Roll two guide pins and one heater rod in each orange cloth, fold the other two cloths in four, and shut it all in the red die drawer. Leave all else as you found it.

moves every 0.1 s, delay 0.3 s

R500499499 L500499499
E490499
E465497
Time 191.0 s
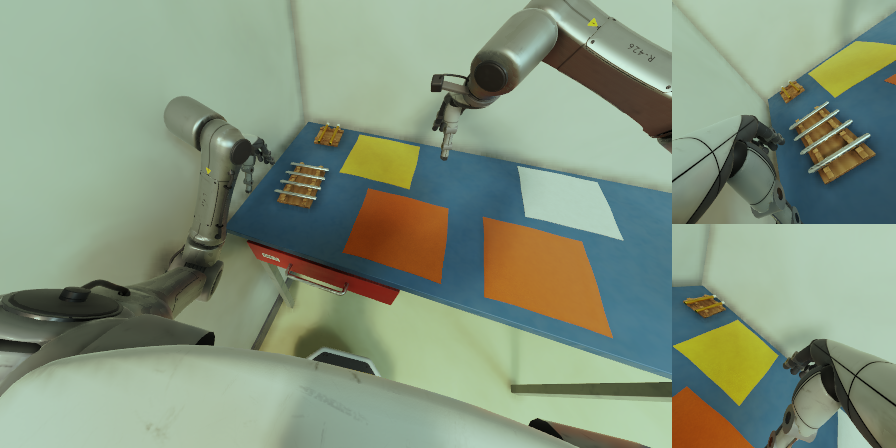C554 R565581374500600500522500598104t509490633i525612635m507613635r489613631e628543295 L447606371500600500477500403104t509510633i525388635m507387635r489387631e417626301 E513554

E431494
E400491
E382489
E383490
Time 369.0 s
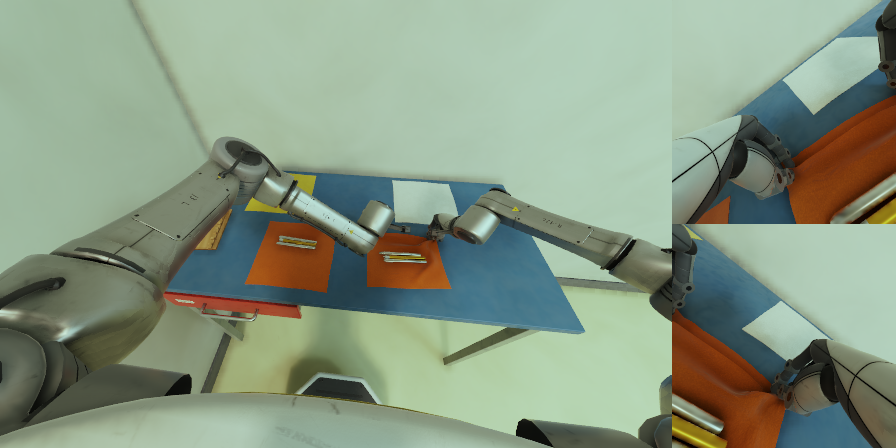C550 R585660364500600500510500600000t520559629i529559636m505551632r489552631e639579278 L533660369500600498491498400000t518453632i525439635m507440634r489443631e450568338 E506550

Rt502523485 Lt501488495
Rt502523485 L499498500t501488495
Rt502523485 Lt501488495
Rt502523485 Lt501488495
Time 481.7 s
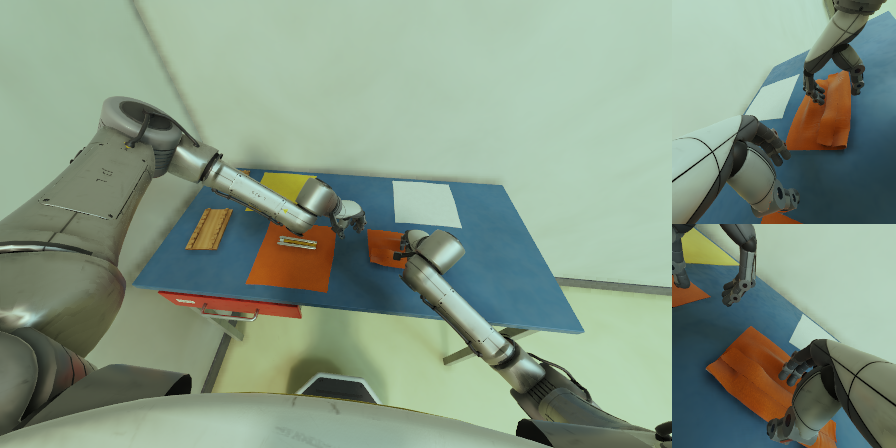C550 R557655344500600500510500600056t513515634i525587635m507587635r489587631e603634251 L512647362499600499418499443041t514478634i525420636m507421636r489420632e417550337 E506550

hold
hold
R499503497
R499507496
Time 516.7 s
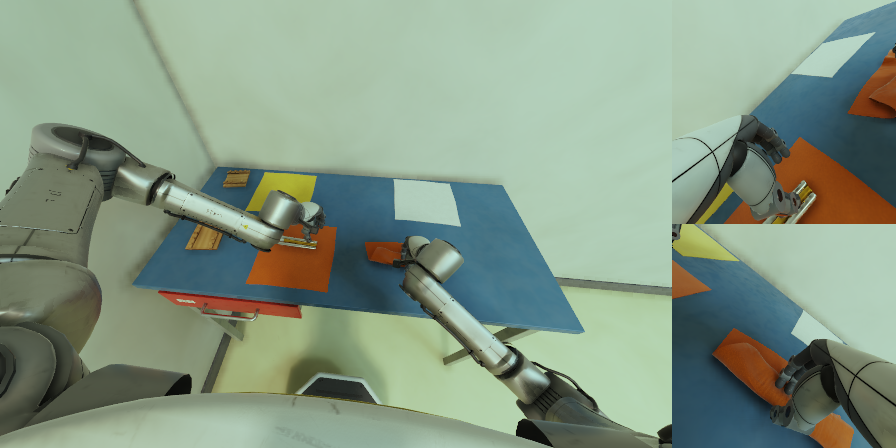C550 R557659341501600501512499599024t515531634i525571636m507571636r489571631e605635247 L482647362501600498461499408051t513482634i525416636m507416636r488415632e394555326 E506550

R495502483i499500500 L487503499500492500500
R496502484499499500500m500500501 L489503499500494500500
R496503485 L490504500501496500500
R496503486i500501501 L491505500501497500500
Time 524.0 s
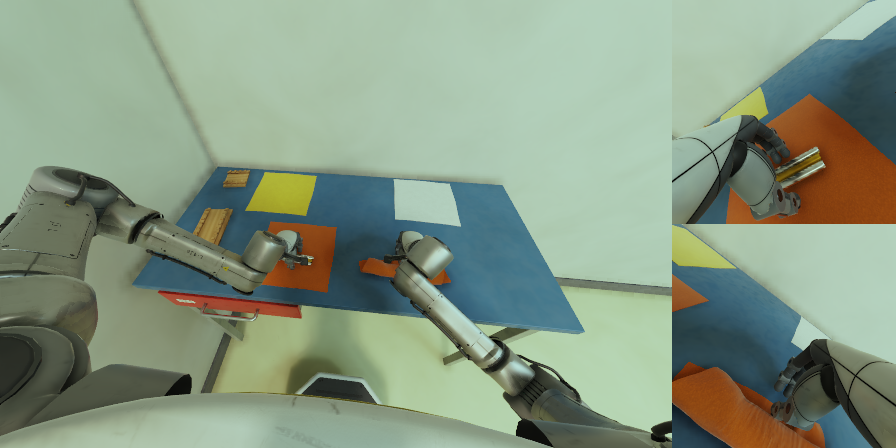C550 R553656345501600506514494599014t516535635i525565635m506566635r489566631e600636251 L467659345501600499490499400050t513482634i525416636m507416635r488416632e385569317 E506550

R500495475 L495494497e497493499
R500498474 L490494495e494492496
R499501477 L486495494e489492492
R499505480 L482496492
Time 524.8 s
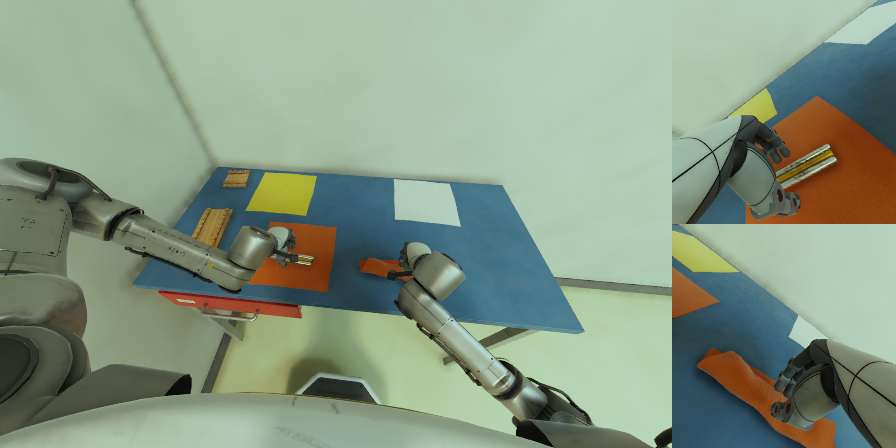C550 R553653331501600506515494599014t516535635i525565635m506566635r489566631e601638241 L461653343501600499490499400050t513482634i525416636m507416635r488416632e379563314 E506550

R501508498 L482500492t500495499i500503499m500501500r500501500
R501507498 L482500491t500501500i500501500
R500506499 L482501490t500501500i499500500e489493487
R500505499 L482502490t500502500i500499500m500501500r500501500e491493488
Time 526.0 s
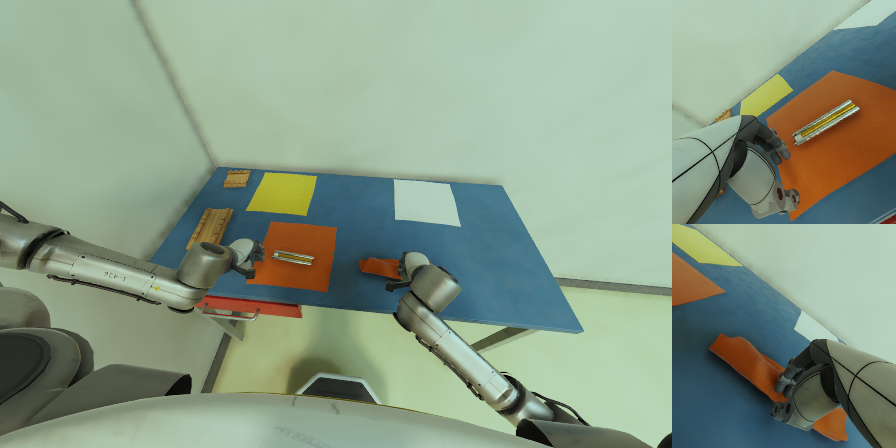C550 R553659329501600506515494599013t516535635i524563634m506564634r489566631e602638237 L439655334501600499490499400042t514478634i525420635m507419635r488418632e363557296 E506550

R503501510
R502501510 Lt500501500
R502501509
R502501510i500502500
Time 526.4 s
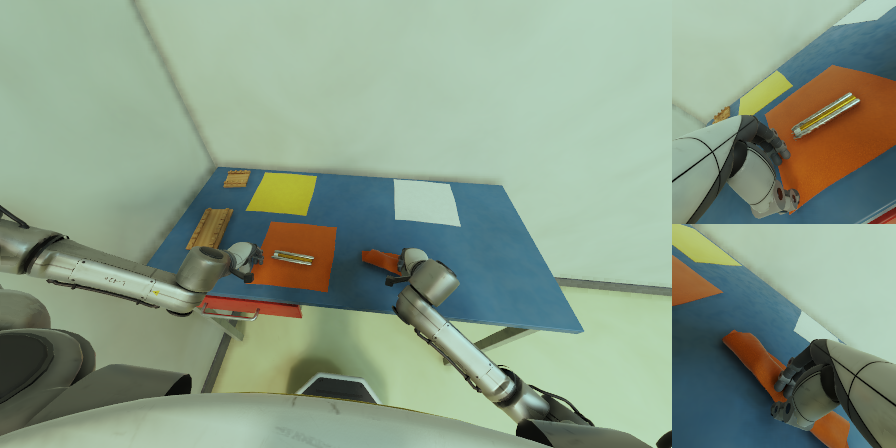C550 R554659333501600506515494599014t516535635i525566636m506565635r489566631e602638239 L437658333501600498490499400043t514478634i525419635m507420635r488418632e362558295 E506550

R502501510m501503501
R501501510i500501500
R501501509
R502500508i500500499m500504501
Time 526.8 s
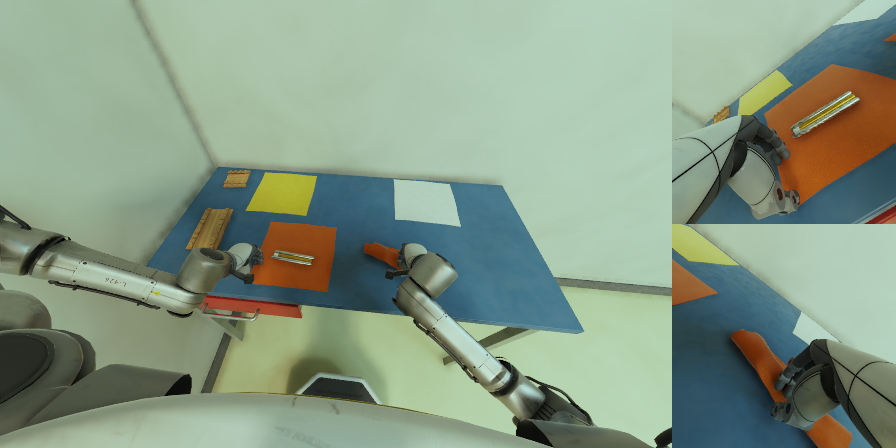C550 R554659337501600506515494599015t516535635i525568636m506565636r489566631e602637243 L437659333501600499490499400044t514479634i525419635m507420635r488418632e362559295 E506550

R502500508
R502501508i500499500
R501501507i500499500
R501500507e502498509
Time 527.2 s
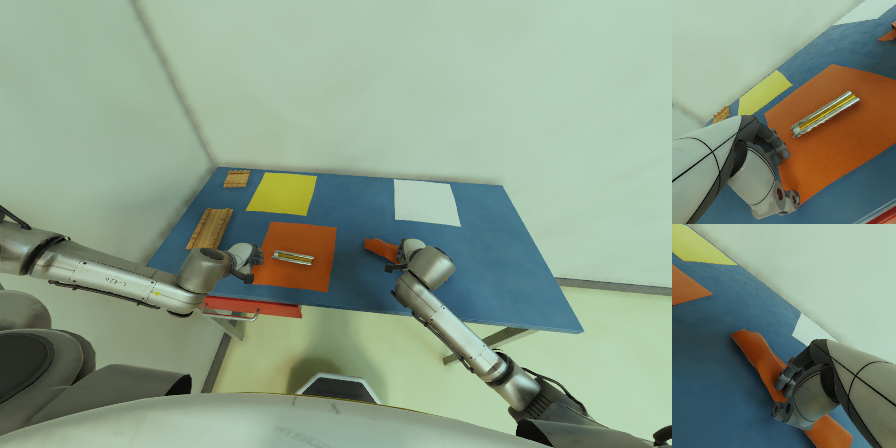C550 R555659341501600505515494599015t516535635i525568636m507565635r489566631e601637247 L437659333501600499490499400044t514479634i525419635m507420635r488418632e362559295 E506550

R501500508i500499500
R502501508m500504502
R502500507
R502500507m500505502
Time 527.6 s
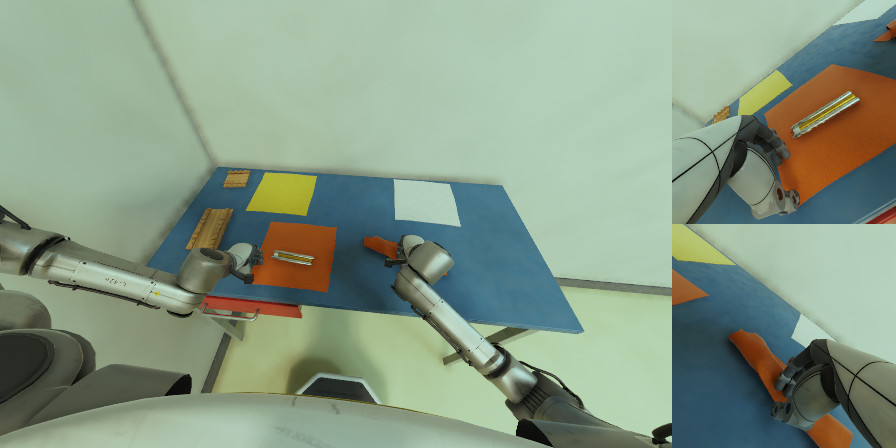C550 R555659345501600505515494599015t516535635i525566635m507565635r489566631e601636250 L437658333501600499490499400044t514479634i525419635m507420635r488418632e362559295 E506550

R501501507
R501501507
R502500507
R502500508
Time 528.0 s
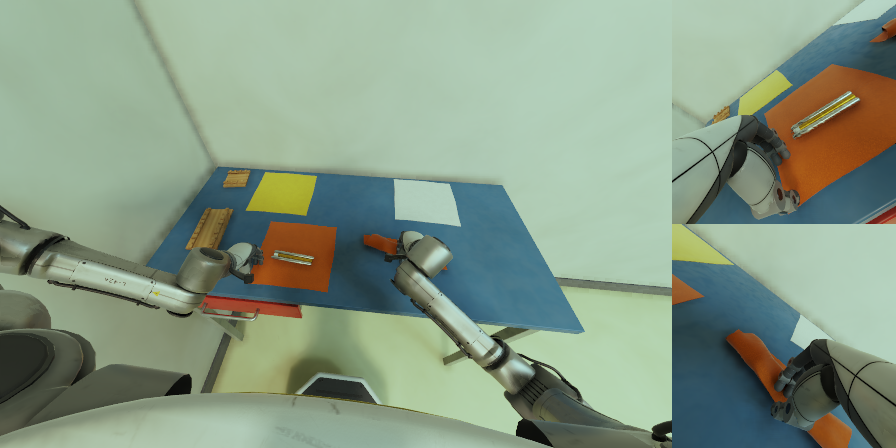C550 R555659348501600505515494599014t516535635i525566635m506565635r489566631e601636252 L437658333501600499490499400044t514479634i525419635m507420635r488418632e362558295 E506550

R502500508
R502500507
R502501504
hold
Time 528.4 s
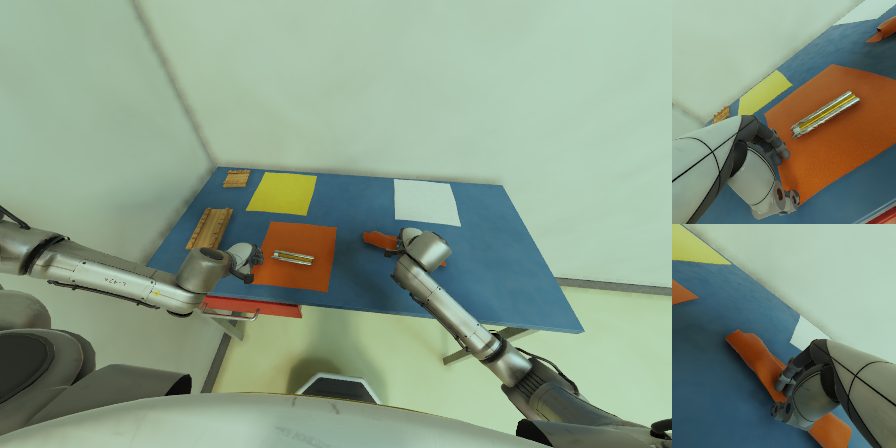C550 R555659351501600505515495599015t516535635i525566635m506566635r489566631e600635254 L437658333501600499490499400044t514479634i525419635m507420635r488418632e362558295 E506550

hold
hold
R501493499t500499500i499502500m501506502r500502500
R500485499
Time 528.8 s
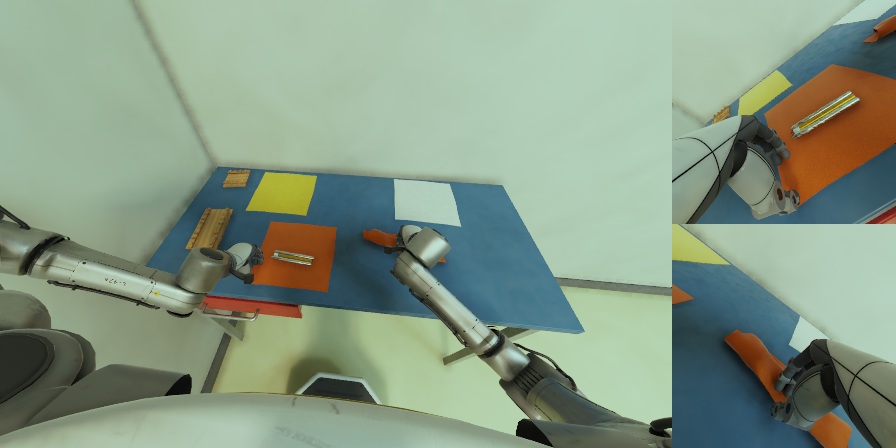C550 R556659353501600506515494599015t516535635i525566635m506566635r489566631e600635256 L437658333501600499490499400044t514479634i525419635m507420635r488418632e362558295 E506550

R500482499t500498500i500503500m500505501r500503500
R499484498i501501500m500498499r500501500
R495487497499499500500t500497500i501503500m499499499r500503500
R489489496t500499500i500501500m500497499r500501500
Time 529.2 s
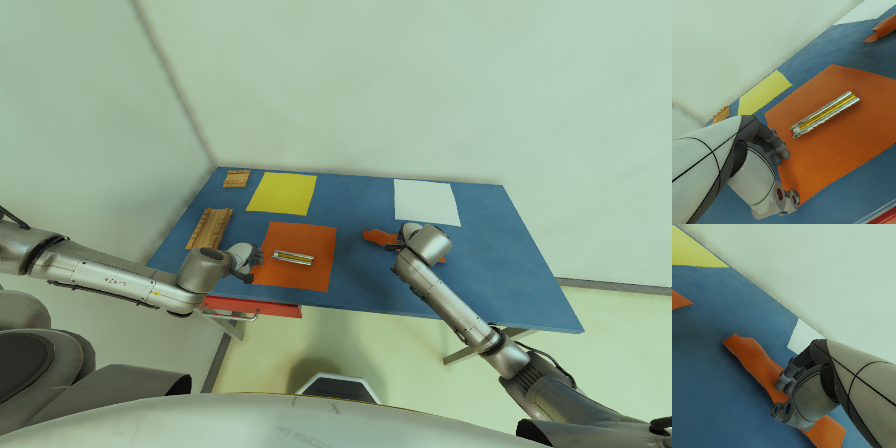C550 R555655353501600505515494599019t516534635i524567635m507571637r489568631e600635257 L437658333501600498490499400044t514479634i525419635m507420635r488418632e362558294 E506550

R478491492498499500500t499496500i500504500m500502499r500504500e489500511
R466492489498498500500t500499500i500501500m500500499r500501500e483502513
R459493487498498500500t499496500i500504500m500504500r500504500
R455494485498498501500t500499500i500501500m500501500r500501500
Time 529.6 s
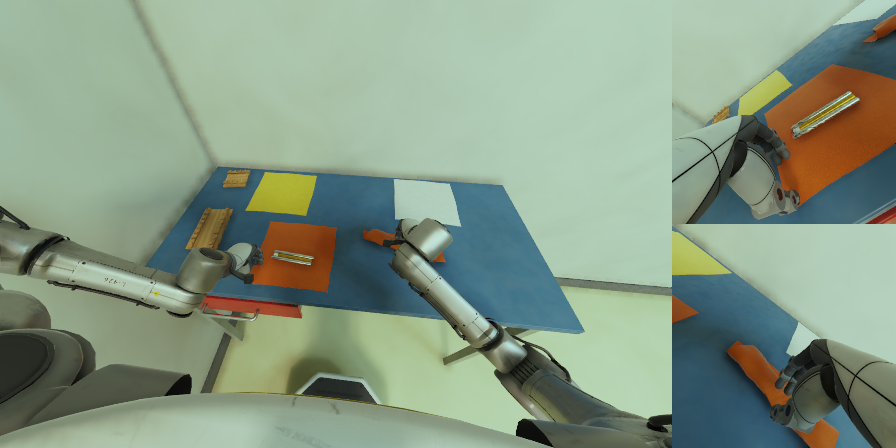C550 R552650352501600504514496599022t515532635i525570635m507570636r489570631e599634260 L437658333501600499490499400044t514479634i525419635m507420635r488418632e362558294 E506550

R455495485498498501500t499496500i500504500m500504500r500504500
R457497485t500499500i500501500m500501500r500500501
R459500484499499500500t499496500i500503500m500504500r500503500
R459501483t500499500i499500500m500501500r501500500e472504505
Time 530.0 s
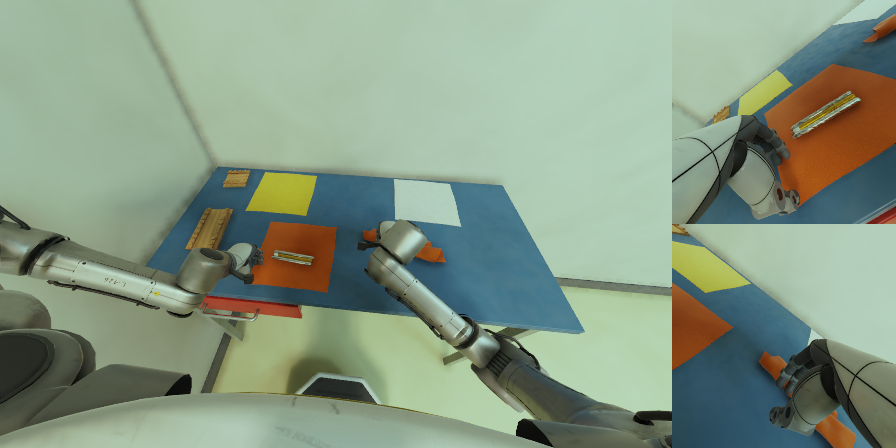C550 R534648346501600501511498599028t515529635i525573635m507572635r488573631e589636264 L437658333501600498490499400044t514479634i525419635m507420635r488418632e362559294 E506550

R458503482t499496500i500503500m500504500r500504500e472503504
R458504482t500500499i500501500m499500500r500501500
R459505482t499496500i500504500m500503500r500504500
R461506482t500499500i500501500m500501500r500501500
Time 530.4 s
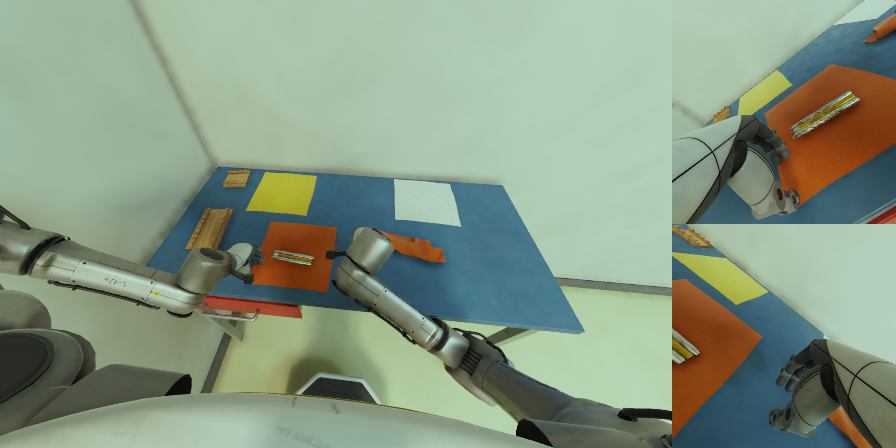C550 R516648340501600500510499599033t515526635i525575635m507575635r489575631e576638266 L437658333501600498490499400044t514479634i525419635m507420635r488418632e363558294 E506550

R466507484t499496500i500504500m500504500r500504500
R473507487t500499500i500501500m500501500r500501500
R481507491t500498500i500502500m500502500r500502500e489500499
R488507493i500501500m500501500r500501500
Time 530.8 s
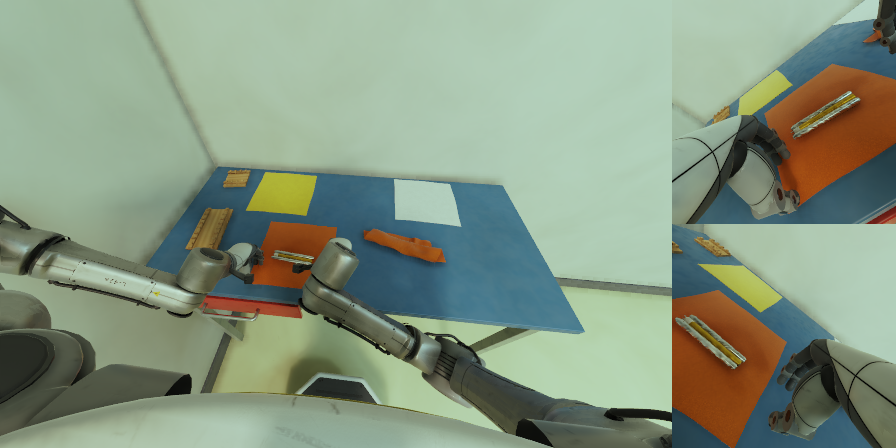C550 R498651332501600500510500599038t514523634i525578635m506578635r489579631e563640265 L437658333501600498490499400044t514479634i525419635m507420635r488418632e363559294 E506550

R493508495t500499500
R495509496
R496510497
R497509498
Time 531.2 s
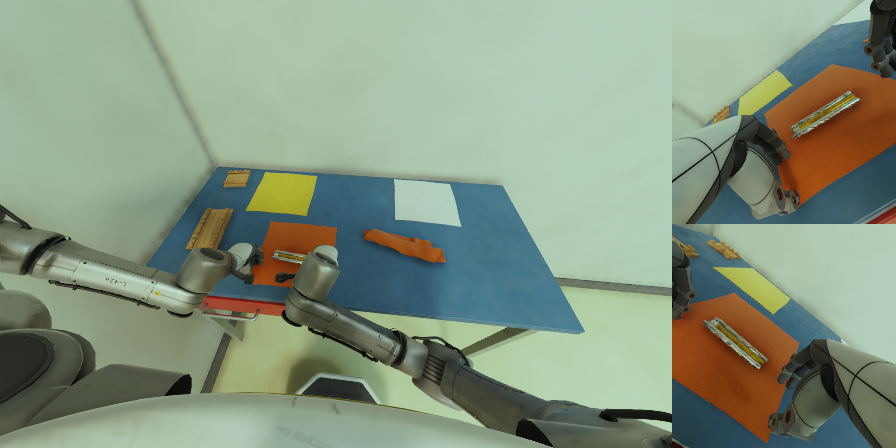C550 R491654329501600500510500599042t514522634i525580636m506580635r489581632e558640264 L438658333501600498490499400044t514479634i525419635m507420635r488418632e363559294 E506550

R499505498
hold
hold
hold
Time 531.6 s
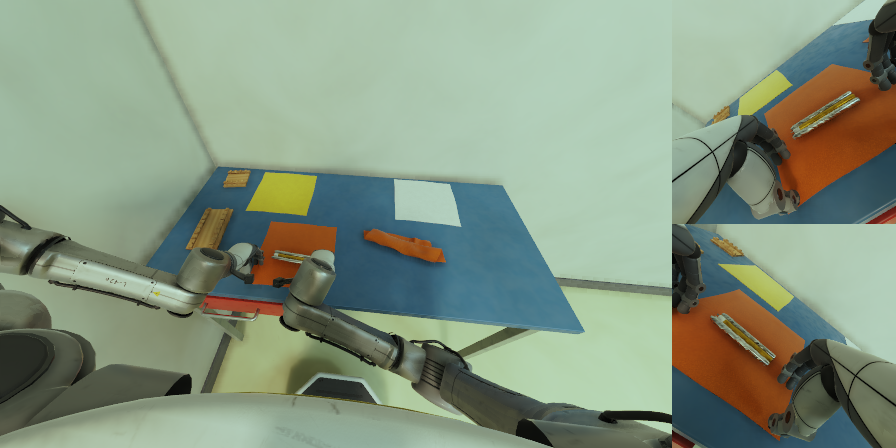C550 R489658328501600500510500599043t514521634i525580636m506580635r489581632e557641262 L438658333501600498490499400044t514479634i525419635m507420635r488418632e363559295 E506550

hold
hold
R502499500
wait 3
R501502499 L501502499
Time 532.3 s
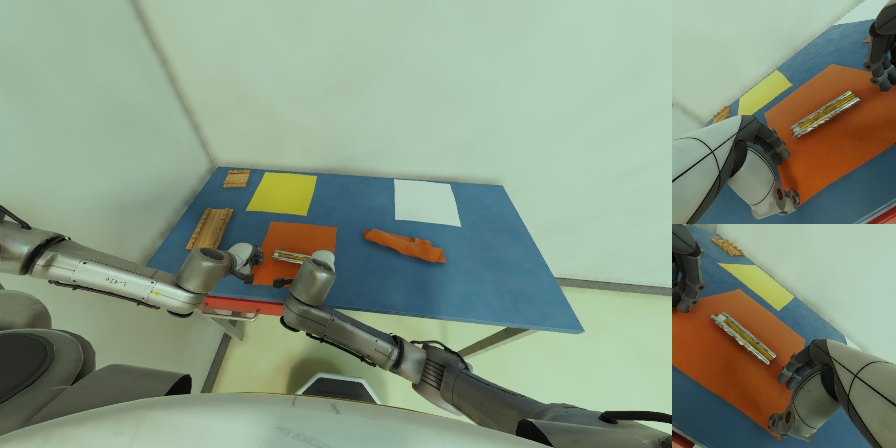C550 R489658328501600500510500599043t514521634i525580636m506580635r489581632e557641262 L438659333501600498490499400044t514479634i525419635m507420635r488418632e363559295 E506550

R501504499501500500500 L501505500501500500500
R501505499 L501505500
R500505499 L501505499
R500506498501500500500 L501505499501500500500
R500505498 L502505500
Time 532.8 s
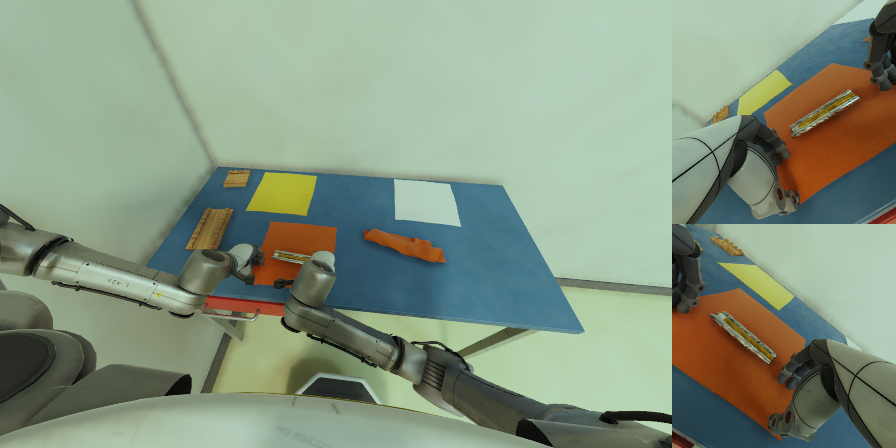C550 R489660328501600501510499599043t514521634i525580636m506580635r489581632e557641262 L438660333501600499490499400044t514479634i525419635m507420635r488418632e363560295 E506550

hold
R501502499t500501500i500498500m500498500r500498500 L501501499t500499500i500501500m500501500r500502500
R501502500t500506499i500497499r500495500 L500501500t500498500m500500501r500505500
R501502501t501511498i500494499m500497499r500494500 L500501501t500492499i500504500m500501500r500506500
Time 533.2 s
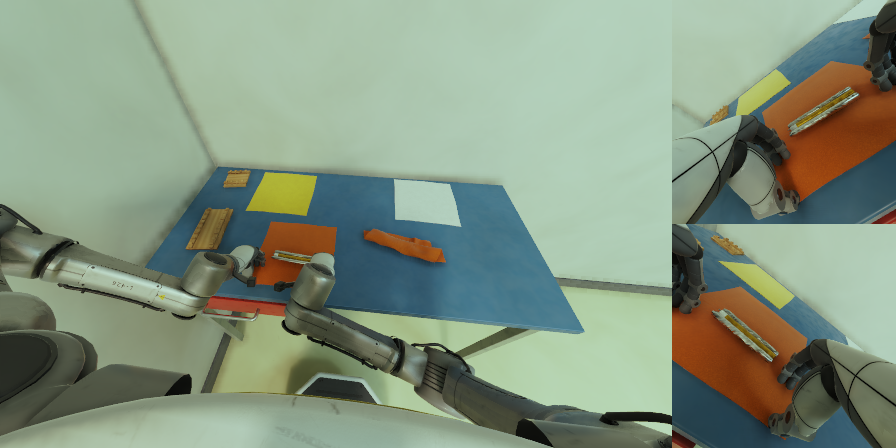C550 R489662329501600502510498599043t514522634i525580636m506580635r489581632e558642261 L438662334501600500490500400044t514480634i525419635m507420635r488418632e363562295 E506550

R501502502t501516497i499492499m500496499r500495500 L501501501t501486498i500507499m500503500
R501501502t501512498r500497500 L501501501t501486498i499507499m500503500r500503500
R501501501t500508498i500495499m500496499r500497500 L501501501t500489498i499507499m500504500r500503500
R502501501t499506499i500495499m500496500r500496500 L501501501t500493499i500506500m500504500r500504500
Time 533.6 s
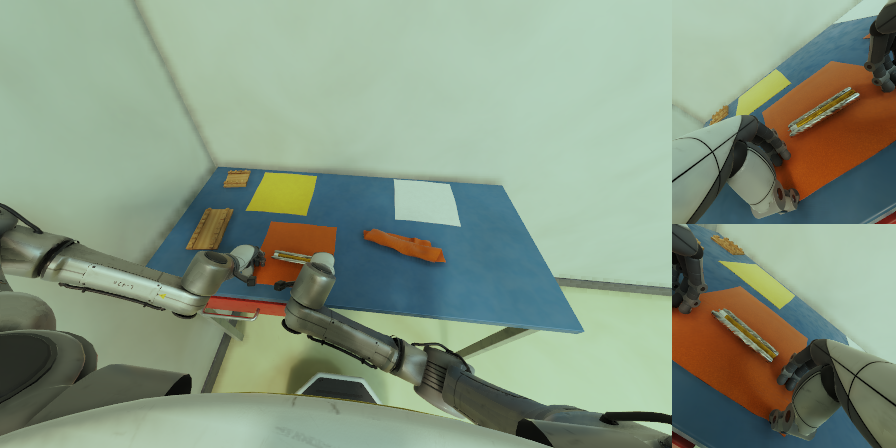C550 R489662329501600502510498599033t515528633i525576635m506578635r489576632e558642262 L438662334501600500490500400038t514476633i525421635m507422635r489423632e363562295 E506550

R502500501t499505499 L501500501t500494499m500504500r500504500e503499504
R501500501t499504500 Lt499495499i500505499m500504500r500504500e502497504
R501500501t499503500i500497500m500497500r500497500 L500501501t499495499i500505499m500504500r500504500
R501500501t499503500i500497500 L500500501t499496499m500503500r500504500
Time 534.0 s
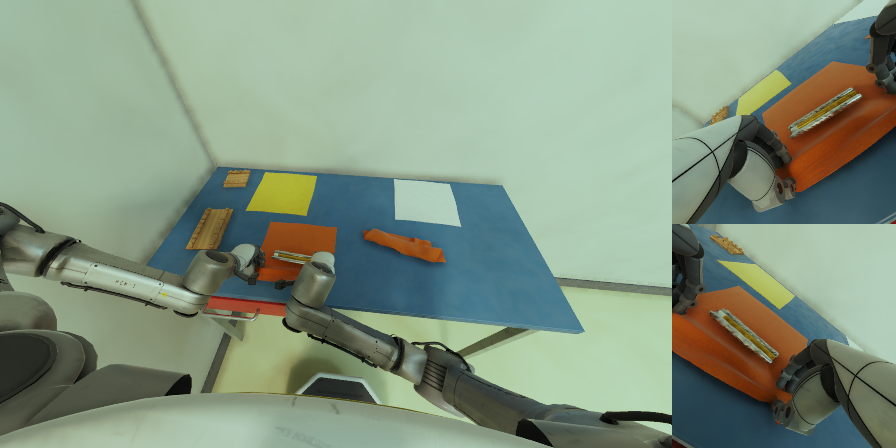C550 R489662330501600502510498599015t517539631i524569634m506572634r489571631e558641262 L438662335501600500490501400018t517463632i524429635m507427634r489428632e364562296 E506550

R501500502t499503499i500497500m500497500r500497500 L501500501t499496499i500504499m500503500
R501500502t499504499i500497499m500497500r500497500 L501500501t499496500i500504500r500503500
R501500502t499504499i500497499r500497500 L501500501t499497500m500502500
Rt499503499m500498500 L501500501t499497500i500502500m500502500r500502500
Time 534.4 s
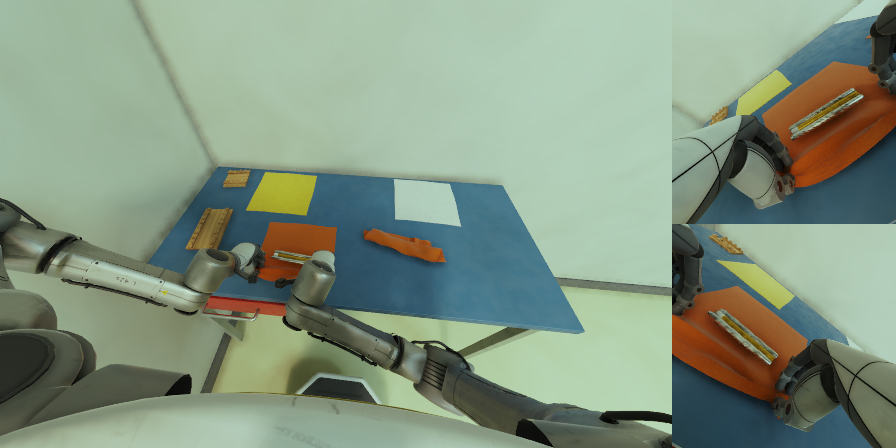C550 R489662331501600502510498599010t517541631i524566634m506570634r489568631e558641262 L438662336501600500490500400011t517459631i524433634m507431634r489432632e364561297 E506550

R501500501t499503499i500498500r500498500 L501500501t499497499i499503499m500503500r500503500
R501500501t499503499 L501500501t499496499
R501500501t499503499m500499500 L500500501t499496499m500502500
Rt499504499i500498500r500499500 Lt499497499i500502500m500502500r500502500
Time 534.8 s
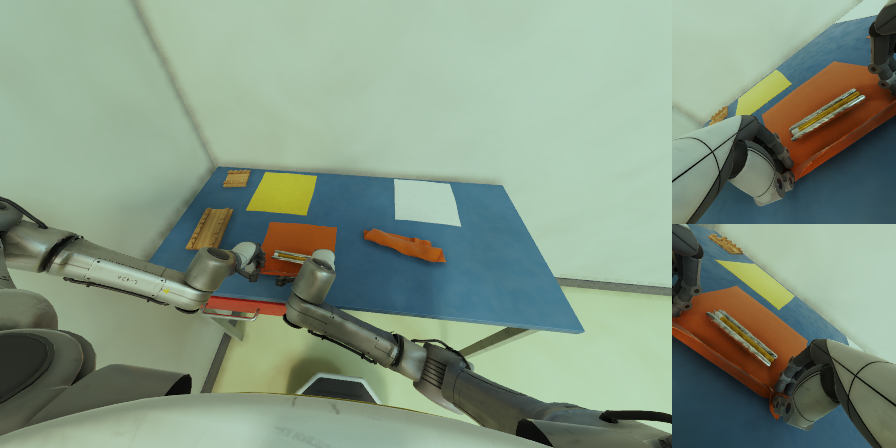C550 R489662332501600502510498599006t518543631i524564633m506567634r489565632e558641263 L438662337501600500490500400005t518457631i524437634m507434634r489435632e365561297 E506550

Rt499504499m500498500 Lt499497499
Rt499504499 Lt499498499
Rt499504499i499498500r500499500 L501500499t499498500i500501500m500502500r500501500
Rt499505499m500498500 Lt499498500
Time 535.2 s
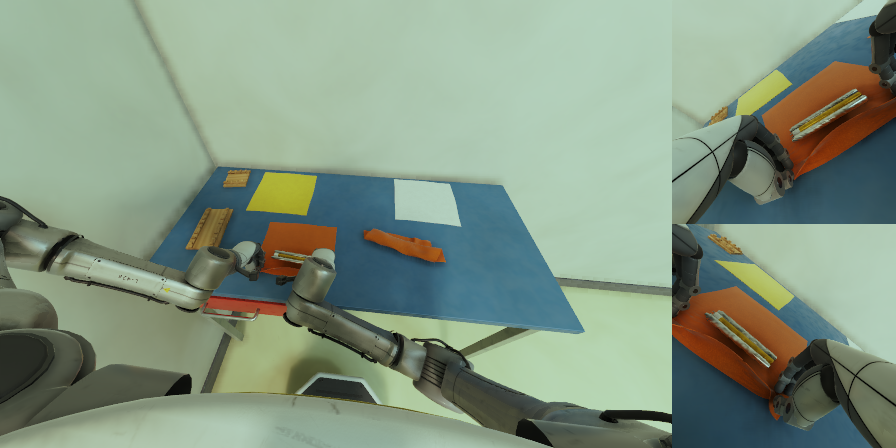C550 R489662332501600502510498599005t518543631i524562633m506567634r489564632e558641263 L438662337501600500490500400000t518454631i524439633m507436634r489437632e365561297 E506550

Rt500505499r500499500 L501498499t499500500m500501500
Rt500505499i500497500m500497500r500499500 L501496498t498505502i501497501m500499501r500497500
Rt500506498i500497499r500498500 L501495498t498511503i501494502m500496502r500494500
Rt500506498i500496499m500496499 L501493499t498511503r500495500
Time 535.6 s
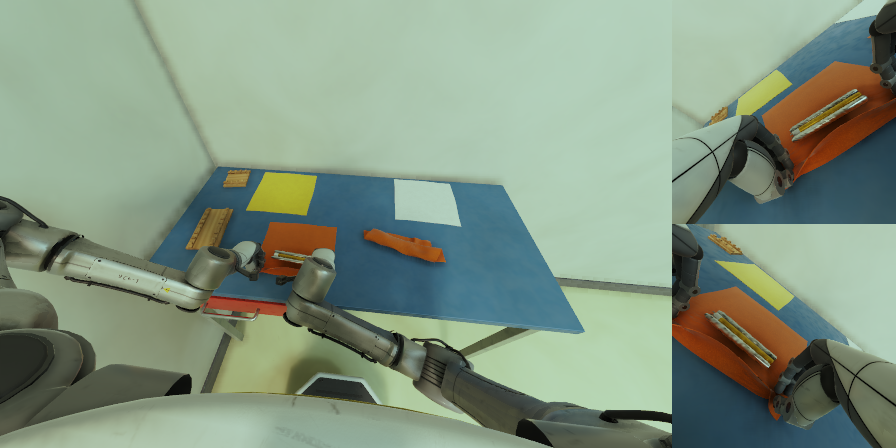C550 R489662332501600502510498599005t518543632i524562634m506566634r489563632e558641263 L438662337501600500490500400000t518453631i524440633m507437634r489439632e365561297 E506550

Rt500507498r500498500 L501492499500501500500t498510502i500494501m500495501r500494500
Rt500507498 L501491498500504500500t499503501i500499500m500499500r500499500
Rt500507498 L502490498500506501500t499504500i500497500m500497500r500497500
Rt500507498m500496499 L503489499499506501500t500501500i500500501m499500500r500500499
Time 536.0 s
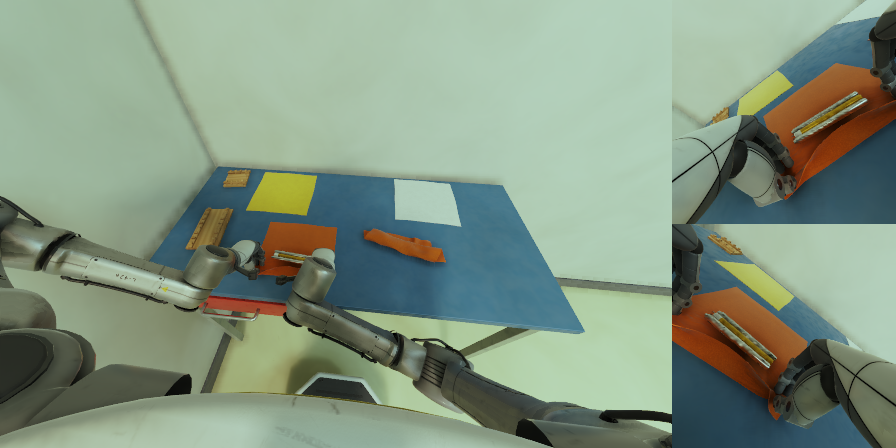C550 R489662332501600502510498599004t518544632i524561634m506565635r489561632e558641263 L438660337501600500490500400013t516463634i525434635m507434635r489433632e364560297 E506550

Rt500507498i500496499 L503490499499506500500t499504500i500496500m500496500r500496500
Rt500507498r500499500 L504491499499506500500t500501500i500499500m500499500r500499500
Rt500507498i499495499 L505493499500507500500t499504500i500496500m500496500r500496500
Rt500507498m500495499 L506495499500508500500t500501500i500499500m500499500r500500499
